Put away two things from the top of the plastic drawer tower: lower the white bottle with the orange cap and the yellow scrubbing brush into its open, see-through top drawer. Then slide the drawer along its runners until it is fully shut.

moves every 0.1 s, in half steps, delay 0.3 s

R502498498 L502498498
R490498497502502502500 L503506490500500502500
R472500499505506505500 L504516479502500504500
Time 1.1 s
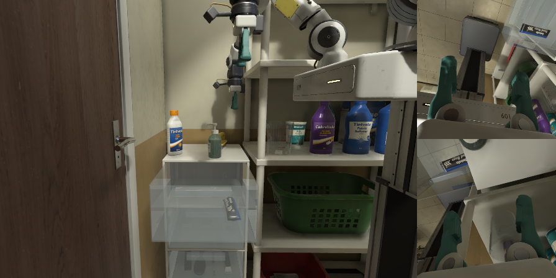C509 R529511512500600500502500600072e551404459 L522479399500600500501500600072e578389360

R444500501510514513500 L503528455505500505500
R416500504512520519500 L500536432
R404500508513524525500 L500540415500500500500
R403498512512524529497 L499538409498500496500
R407496515510524533500 L500530419
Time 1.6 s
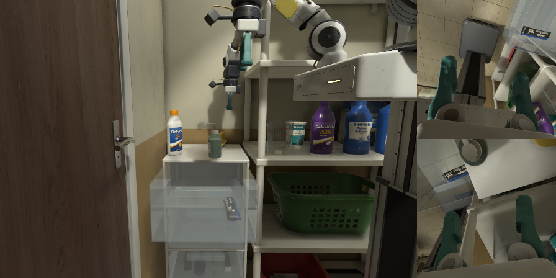C509 R521511512495600504508496600072e550405458 L522483393498600502502498600072e579388359

R409494517510524535497 L503520439498500498500
R413494517510524533500 L504510463498500498500
R411494517510526533500
R411492517512526533500e483522508
R411492517512524535500e483524510
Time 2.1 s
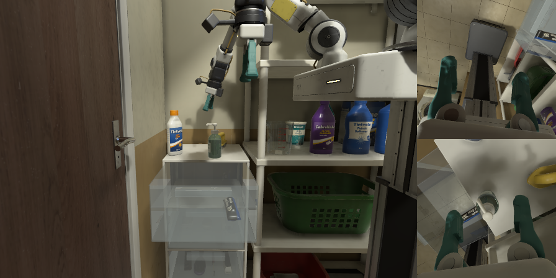C509 R497511516472595517530492595066e546409459 L521491375500600501502499600072e579388356

R413492517510524533500e484526514
R415490516510524533497e486530520 L504498498
R427490515510520529500e491526521
R447490511507516521500e494522521
R470492506504510514500e498512516
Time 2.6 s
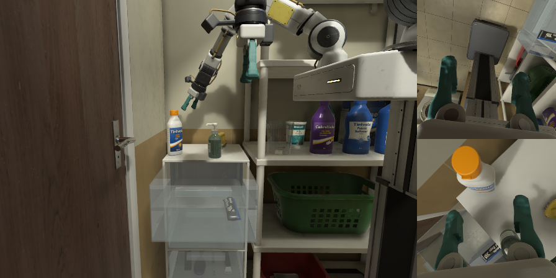C509 R474510521453582532552496585066e541415461 L521492374500600500502500600072e578388356

Re501506510
hold
hold
hold
hold
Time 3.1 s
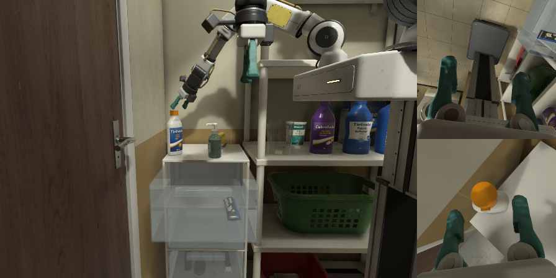C509 R464509523446574540560500580063e539420465 L521492374500600500502500600072e579388356

R502498498
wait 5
R505496495 L503498496
hold
hold
hold
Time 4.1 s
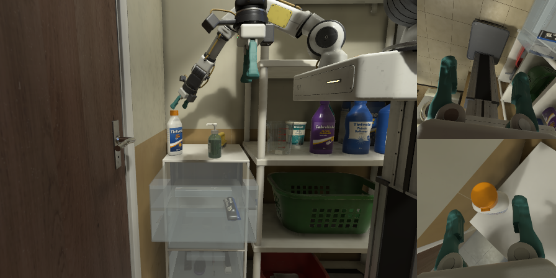C509 R464509523446574540560500580063e540420465 L521492374500600500502500600072e579388356

hold
R496504502
R491512507e484522498
R482524514e475538497
R476530519e471550497
R474532517e471556495
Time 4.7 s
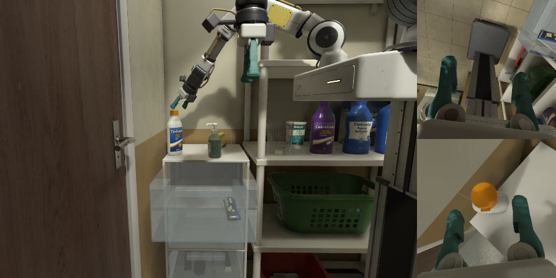C509 R464510523446574540560500580063e539420465 L521491373500600500502500600072e579388356

R478528515e475552497
R485518510e484538500
R493510507e490526501
R498502502e496512500
Re498506500
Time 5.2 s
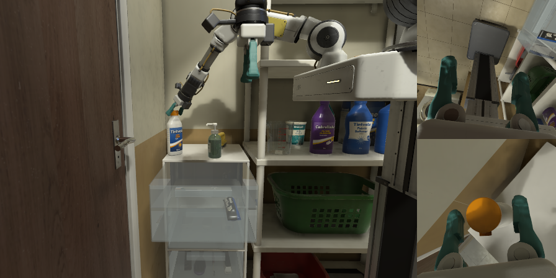C509 R458518528447574540560500580063e533431464 L521491373500600500502500600072e579388356

hold
R504498498500500500460
R504498498500500500460
R504498498502500500460
R502498498502500500460
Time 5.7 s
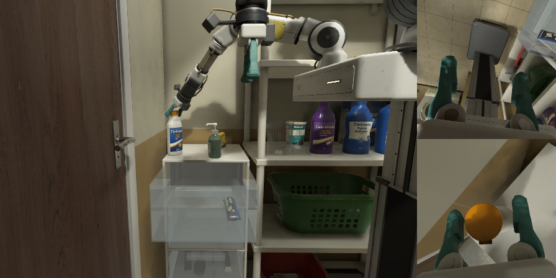C509 R457519528446574540560500580063e532434464 L521491373500600500502500600072e579388356

R502498498500500500463
hold
R504494498
R507482495
R509468495
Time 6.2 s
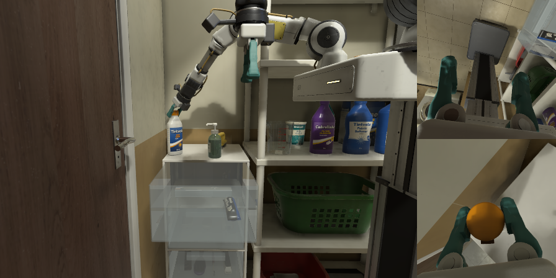C509 R457519528447574540560500580036e532435464 L521491373500600500502500600072e579388356

R511454493
R511452491
R509464491
hold
hold
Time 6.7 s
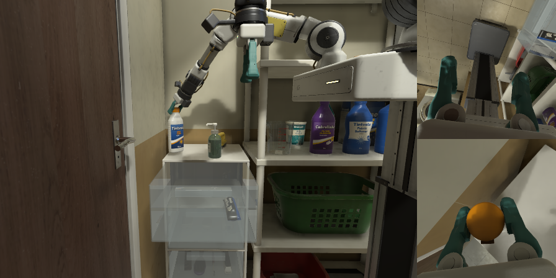C509 R458514528447575540560500580036e533431463 L521491374500600500502500600072e579388356

hold
hold
R510490481498502498500
R517486462496504497500
R526484432493506495500
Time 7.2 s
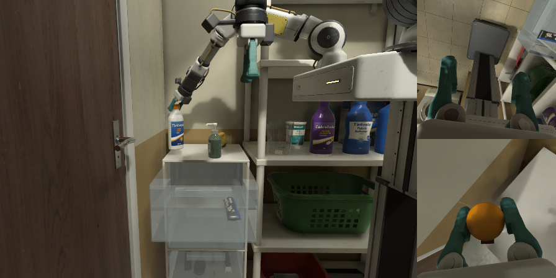C509 R458512527447574540560500580036e534428462 L521491374500600500502500600072e579388356

R534486413493510491500
R536492401491512489500
R538496399489512489500
R540502400489512491500
R540508400491512491500
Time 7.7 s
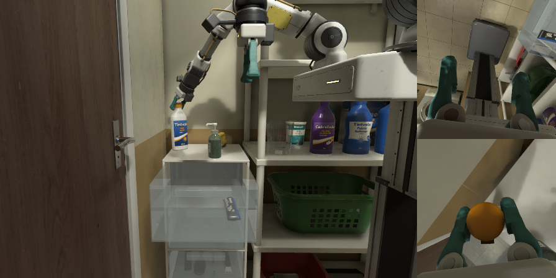C509 R464510514453579539564501577036e534423451 L521491373500600500502500600072e579388355

R540514400491514489500
R540516400489514489500e511512410
R540518400489512489500
R540520400491512491500
R543520404491512489500
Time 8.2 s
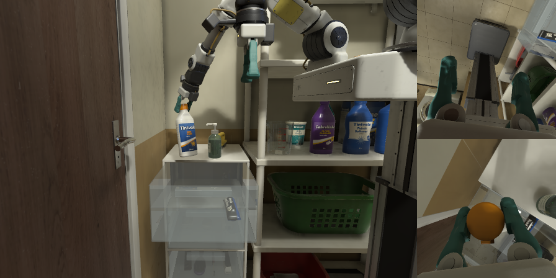C509 R473513489464587535572501569036e536419430 L521491373500600500502500600072e579388356

R541518408491512489500
R533514427493510491500
R524508447495506495500
R513502474498504496500
R507498491
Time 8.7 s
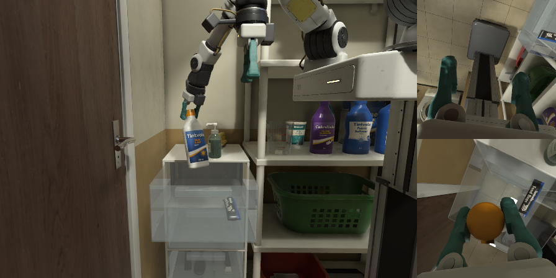C509 R482518466475592531579501561036e542421411 L521491373500600500502500600072e579388356

hold
hold
hold
R504494498498500498500
hold
